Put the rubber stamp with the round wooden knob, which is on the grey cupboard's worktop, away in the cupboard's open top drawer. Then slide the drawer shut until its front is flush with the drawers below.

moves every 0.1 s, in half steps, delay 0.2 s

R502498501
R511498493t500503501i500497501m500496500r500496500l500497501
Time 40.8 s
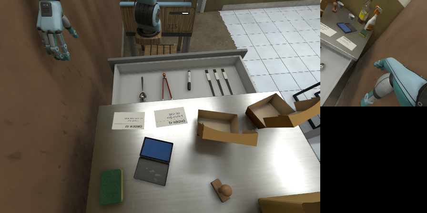C561 R417595365500600500497500400096t515488623i521606624m504606625r487607622l472604602e475519462

R525498480498498499500t500507501i500493501m500493500r500493500l500495503
R551498459497494497500t500510501i500490501m500490500r500490500l500493504
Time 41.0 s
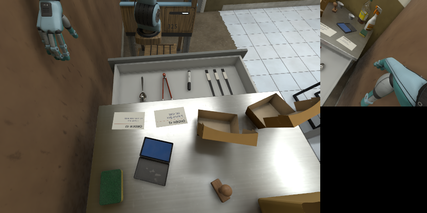C561 R417595365500600500497500400096t515488623i521606624m504606625r487607622l472604602e475519462

R573498439494492495500t500511500i500489500m500489500r500490500l500494503
R593498422494490492500t500511500i500490500m500489500r500489500l501494503
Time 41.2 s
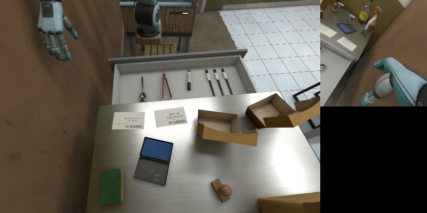C561 R419595363500600500498500400093t515493624i521600626m504601625r488601622l472601604e475519462

R604500410494488492500t500511500i500490500m500489500r500489500l501494503
R610500405494488492500t500506500i500495500m500495500r500495500l500492503
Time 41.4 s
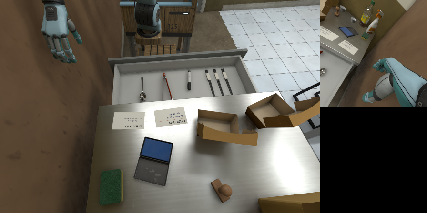C561 R425595358502600498500498400079t515500624i521593625m504594625r488595622l472596606e475519461

R612500403492488493500t500506500i500496500m500495500r500495500l500492502
R613498405491488492500t500504500m500499500r500497500
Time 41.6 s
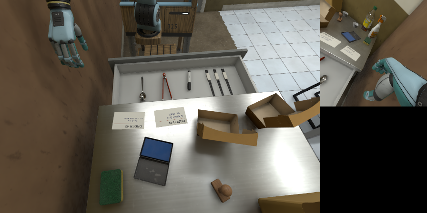C561 R433595350504600497504497400067t515506624i521587626m504588625r488588622l473593608e475519458

R613498405492488491500t501516499i500492500m500495500l500499499
R613500405492488491500t500501500i500498500m500498500l499503499
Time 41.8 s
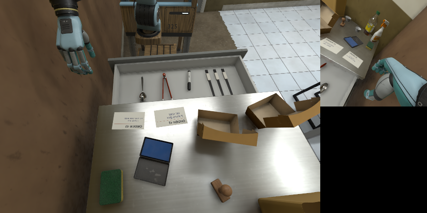C561 R442595342506600495507495400063t515508624i521586625m504586625r488586622l473585610e476520455

R614500403492488491500t500509500i500495500m500496500r500499500l499503498
R612500403492488493500t499493500i500502500m500499500
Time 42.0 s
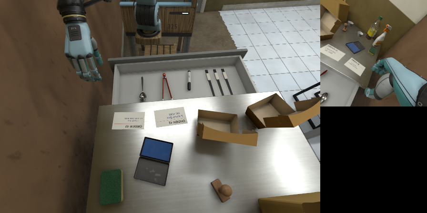C561 R451595334509599494510493401052t516516624i521582626m504584625r488585622l473583611e476520451

R614500403492488493500m500501500
R612500403492488491500m500501500
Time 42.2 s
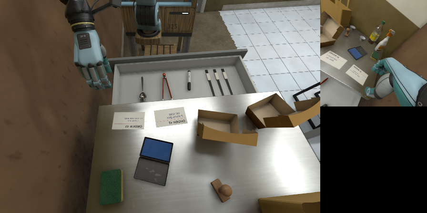C561 R460595326511599492513491401051t515516624i521581626m504583625r488584622l473583611e476521446

R612500403492488491500t500497500
R612498403492488491500
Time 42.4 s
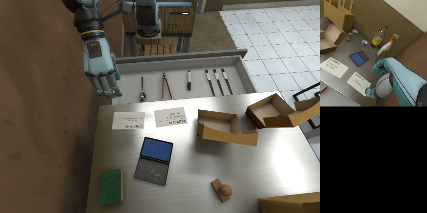C561 R469595318513599491516489402056t515512624i521583626m504583625r488584622l473583611e477522440

R614498403491488492500
R613498405491488492500
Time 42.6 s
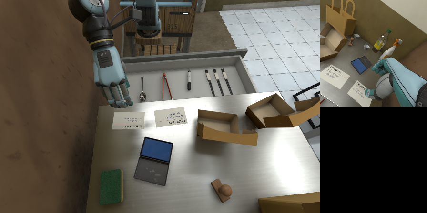C561 R478596310516598489519486403058t515511624i521583626m504583625r488584622l473583611e478524434

R612500403492488491500
R612500403492488491500e518544415
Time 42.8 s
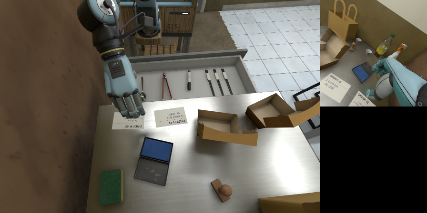C561 R487596302518598488522484404058t515510624i521583626m504583625r488584622l473583611e480527428

R612500403492488491500e520550412
R613502405491488492500e520556412
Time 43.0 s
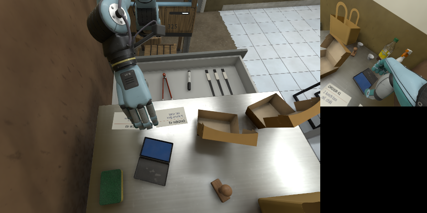C561 R496596294521597487525482405058t515510624i521583626m504583625r488584622l473583611e481530421

R610504405491486489500e523564409
R609512406491486489500e526572409
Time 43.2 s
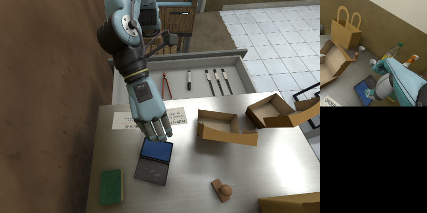C561 R505596286524596486528479406058t515510624i521583626m504583625r488584622l473583611e483533414

R608520408492486491500e532580407
R605532411491488492500e534586408
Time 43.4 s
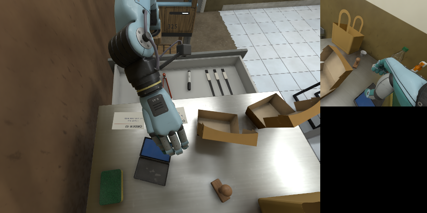C561 R513596278527595485531477408058t515510624i521583626m504583625r488584622l473583611e485538407

R600544414491488492500e533594410
R597552417492488491500e530602413
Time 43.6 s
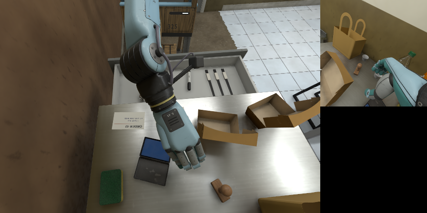C561 R522598271529594484534474410058t515510624i521583626m504583625r488584622l473583611e487544399

R592558421492488491500e530612413
R580552431492490491500
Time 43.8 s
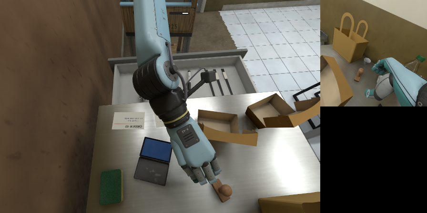C561 R530602264532593483536471411058t515510624i521583626m504583625r488584622l473583611e490551392

R562544446492492493500
R541528464
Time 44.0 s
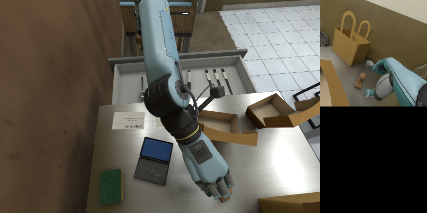C561 R538607257535592483539469413058t515510624i521583626m504583625r488584622l473583611e492560385

hold
R511504493
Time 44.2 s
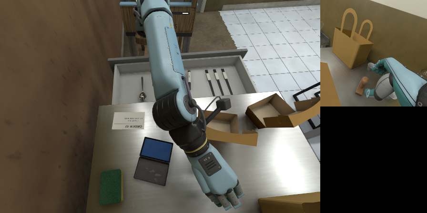C561 R543610253536591482540467415058t515510624i521583626m504583625r488584622l473583611e495568379

hold
hold
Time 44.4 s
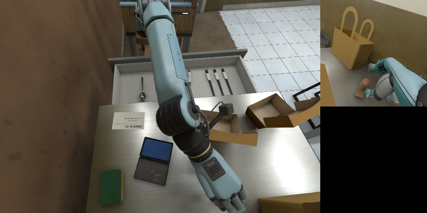C561 R544611251537591481540466415058t515510624i521583626m504583625r488584622l473583611e496572377

hold
hold
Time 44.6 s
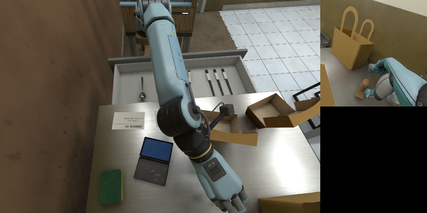C561 R545612251537591481540466415058t515510624i521583626m504583625r488584622l473583611e496573377

hold
R499494504
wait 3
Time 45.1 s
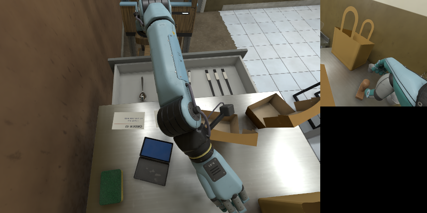C561 R545612251537591481540466415058t515510624i521583626m504583625r488584622l473583611e496573377

Rt500501500l499505499
R503510500t500505500i500496500m500496500r500496500l499504498
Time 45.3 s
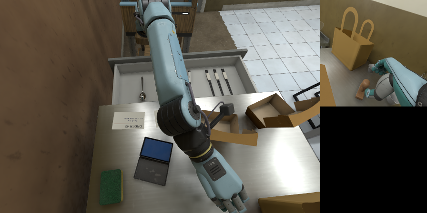C561 R545611251537591481540466415058t515510624i521583626m504583625r488584622l473583611e496573377

R505526497t500506500i500495500m500495500r500495500l499502498
R511548493m500495500r500495500
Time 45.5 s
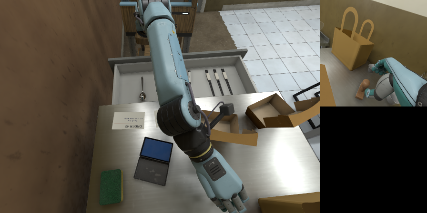C561 R545611251537591481540466415058t515511624i521583626m504583625r488584622l473585611e496573377

R515558492t500504500i500495500m500495500r500495500l500496500
R518556492t500504500i500495500m500495500r500495500l500494500
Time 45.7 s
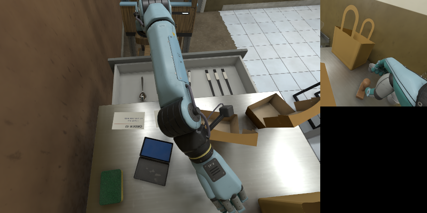C561 R545614251537591481540466415050t515515624i521579626m504580625r488580622l472585609e496573377

R518548494i500495500m500495500r500495500
R511528496t500503500i500494500m500495500r500495500l500495500
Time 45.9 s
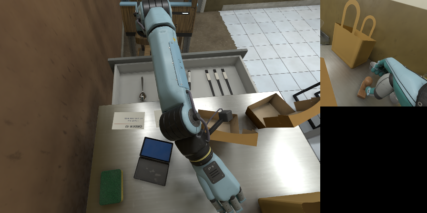C561 R546619250537591481540466415045t515517624i521577626m504577625r488578622l472584609e497575376

R506512500t500503500i500494500m500495500r500495500l500495500
Rt500504500i500494500m500495500r500495500l500495500
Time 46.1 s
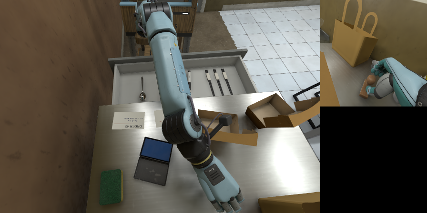C561 R548623249537591481540466415040t515519624i521574626m504574625r488574622l472579609e497577374

Rt500504500i500494500m500495500r500495500l500495500
Rt500504500i500494500m500495500r500495500l500495500
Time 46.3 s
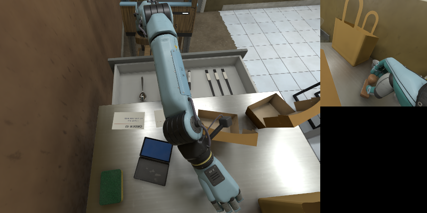C561 R548624249537591481540466415035t515520624i521570626m504571625r488571622l472576609e498578374

Rt500504500i500494500m500495500r500495500l500495500
Rt500504500i500494500m500495500r500495500l500495500
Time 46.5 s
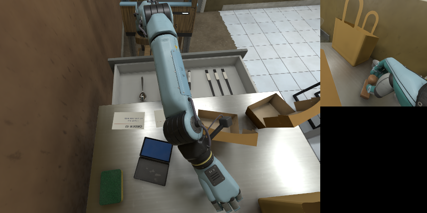C561 R548624249537591481540466415030t515523624i521566626m504568625r488568622l472574609e498578374

Rt500501500i500498500m500499500r500494500l500495500
Rt501511498i500494498m500498499r500494500l500493500
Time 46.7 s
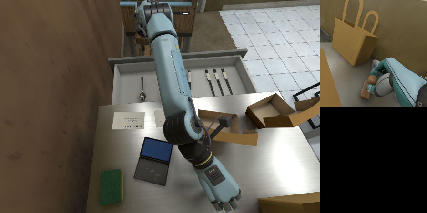C561 R548624249537591481540466415026t515524624i521564626m504565626r488565622l472570609e498578374

Rt502522494i499489496m500495498l500492500
Rt503529490i499485494m500493497
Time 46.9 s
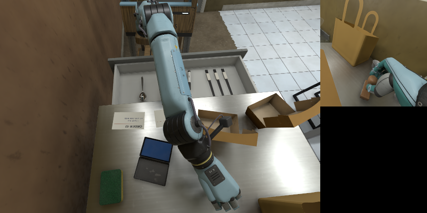C561 R548624249537591481540466415026t515523625i521563626m504565626r488562622l472567609e498578374

hold
R497488503t502527491i499482494m501490497r500498500l501497500
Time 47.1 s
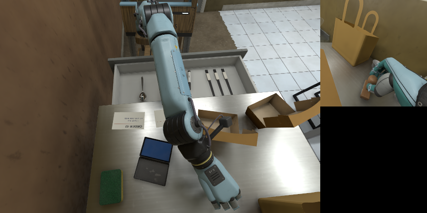C561 R548624249537591481540466415023t515526624i521563626m504565626r488559622l472562609e498578374

R492472506500502500500m501489496
R471456515500508500500
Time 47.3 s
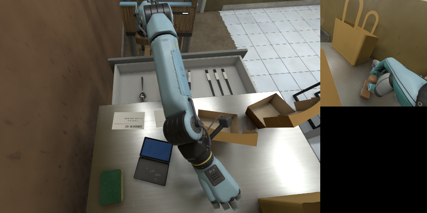C561 R548624249537591481540466415022t515528624i521564626m504566626r488559622l472560609e498578374

R440446530500520500500e471412546
R413444549498530499500
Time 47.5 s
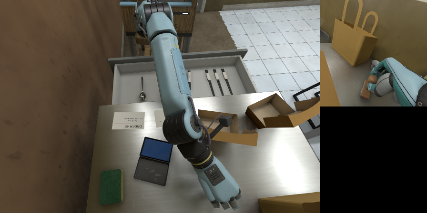C561 R547622249537591481540466415022t515527624i521563626m504565626r488557622l473559609e498578374

R398446570498536499500
R399452590499538502500
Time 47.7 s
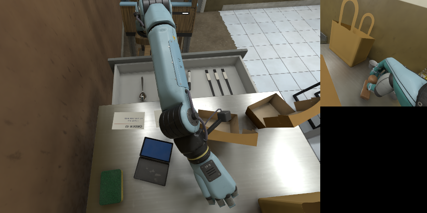C561 R542618251536591479535466413022t515527624i521563626m504565626r488557622l473558609e497573377

R406460604499540502500
R418468617500542503500
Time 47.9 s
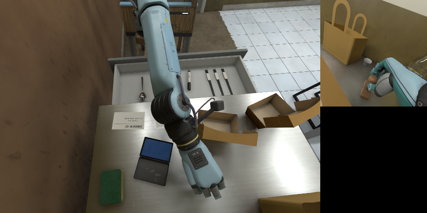C561 R534614256534590475526465410022t515527624i521563626m504565626r488557622l473558609e492562383

R435476628500542503500
R457484637500540503500
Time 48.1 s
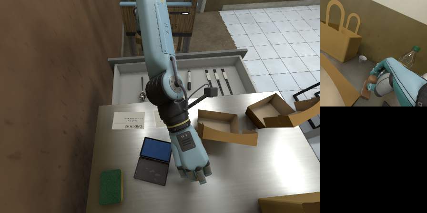C561 R527611264531590471516465408022t515527624i521563626m504565626r488557622l473558609e490551392

R475488640500538503500
R491494634500534503500
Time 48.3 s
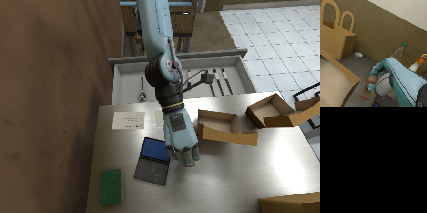C561 R522609274527590467505465407022t515527624i521563626m504565626r488557622l473558609e489542402

R502496615503530503500e575454609
R506498597502526501500e584470593
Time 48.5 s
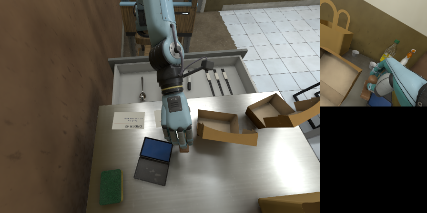C561 R520608285523591464496464407022t515527624i521563626m504565626r488557622l473558609e490535412

R511498583502522501500e590480585
R513496580502520501500e584486580
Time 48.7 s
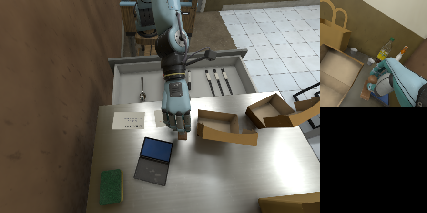C561 R520608294520591463488465407022t515527624i521563626m504565626r488557622l473558609e494530421

R513496577502520501500e577490576
R516498577502520501500e558492574
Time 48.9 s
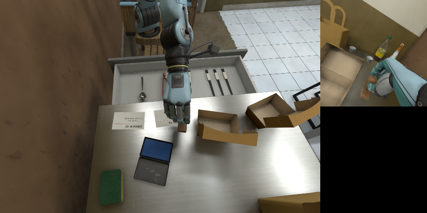C561 R521608300517591462483465408022t515527624i521563626m504565626r488557622l473558609e501528428

R517500578502520501500e532490567
R521506589502524501500
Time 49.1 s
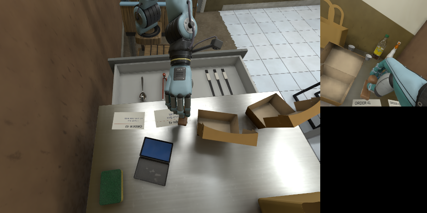C561 R522608306515591462478466409022t515527624i521563626m504565626r488557622l473558609e507527434

R527514610504528501500
R534524626506532502500
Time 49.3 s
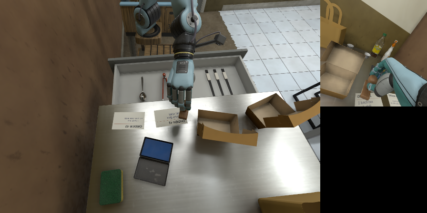C561 R523608312513591461473466410022t515527624i521563626m504565626r488557622l473558609e510526440

R540532634506536502500
R544544633505538504500
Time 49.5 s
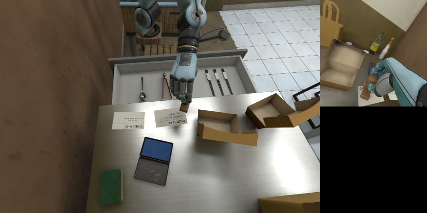C561 R525609321510592461466466412022t515527624i521563626m504565626r488557622l473558609e509525445

R550554627505540504500
R551572612503540503500
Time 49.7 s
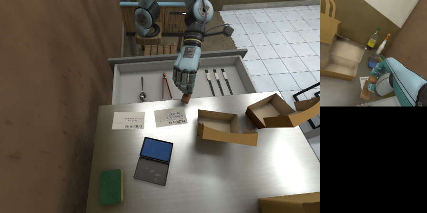C561 R528612331506592462457468416022t515527624i521563626m504565626r488557622l473558609e507523450

R554588597502540501500
R556606577497540500500
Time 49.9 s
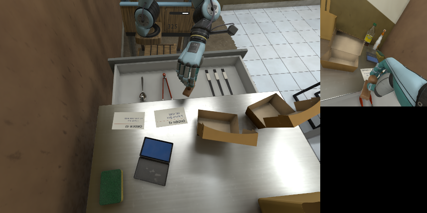C561 R532616341501593462449468420022t515527624i521563626m504565626r488557622l473558609e507523453

R557620554496540499500e649564488
R552628531493538499500e660582479
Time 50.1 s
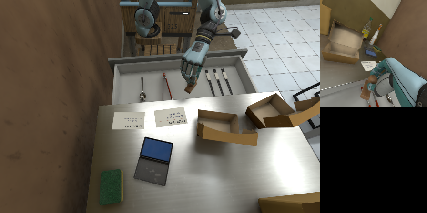C561 R536624348496593463440468427022t515527624i521563626m504565626r488557622l473558609e513524454

R546632513491534498500
R534624503493526496500
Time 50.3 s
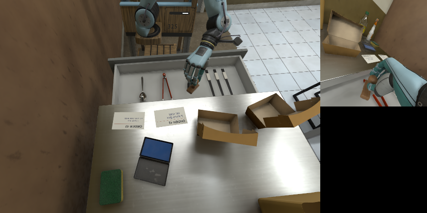C561 R540633353492592462432467434022t515527624i521563626m504565626r488557622l473558609e524528453

R518608500
R507584498
